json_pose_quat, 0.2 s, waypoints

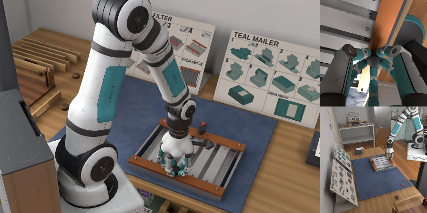R 380 85 868, 0 0 -100, -100 7 0, 27, tips 0 -22 147, 21 -7 147, 13 17 147, -12 17 147, -20 -6 147. Base. Camera -183 -720 1833, 42 69 -59, 87 -50 4
{"arm": {"position": [0.380, 0.085, 0.868], "rotation": [0.001, -0.682, 0.731, 0.000], "gripper": 0.027, "thumb": [0.000, -0.022, 0.147], "index": [0.021, -0.007, 0.147], "middle": [0.013, 0.017, 0.147], "ring": [-0.012, 0.017, 0.147], "little": [-0.020, -0.006, 0.147]}, "base": [0.000, 0.000, 0.000]}

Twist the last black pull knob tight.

{"arm": {"rotation": [0.000, -0.512, 0.859, 0.000], "gripper": 0.011, "thumb": [0.000, -0.021, 0.146], "index": [0.019, -0.006, 0.146], "middle": [0.011, 0.015, 0.146], "ring": [-0.010, 0.014, 0.147], "little": [-0.017, -0.005, 0.147]}}
